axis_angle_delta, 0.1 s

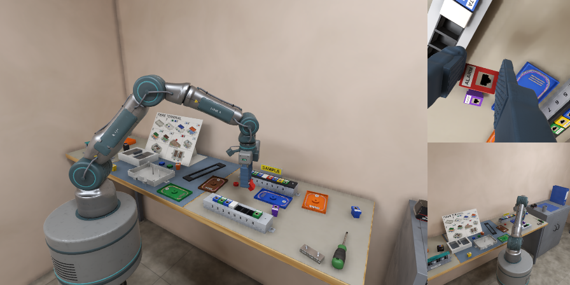R 279 -578 132, 7 -1 -100, 100 1 7, 36. Base. Camera -597 -756 597, 89 33 -32, 35 -94 0

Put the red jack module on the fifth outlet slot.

position: -1.4 0.2 0.2; rotation: -0.18 0.32 0.93 23.1; gripper: 2.7
base: 0.0 0.0 0.0
